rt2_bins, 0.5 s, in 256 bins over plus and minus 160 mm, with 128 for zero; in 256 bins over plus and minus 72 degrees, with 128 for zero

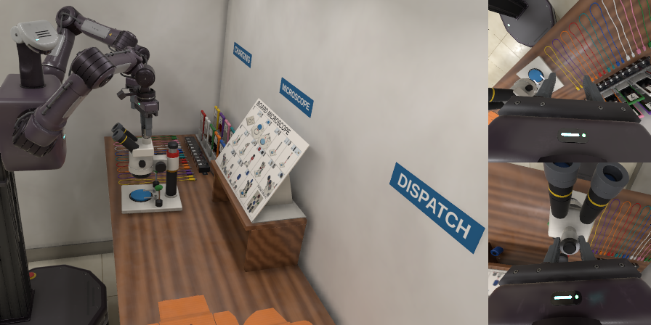R 424 -40 309, 2 0 -100, -26 96 -1, 35. L 418 202 326, -1 0 -100, 67 74 0, 54. Base. Camera 256 -1502 942, 33 83 -45, 94 -31 11

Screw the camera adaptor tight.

0 128 128 128 128 129 139 140 128 128 128 128 128 128 130 128 128 128
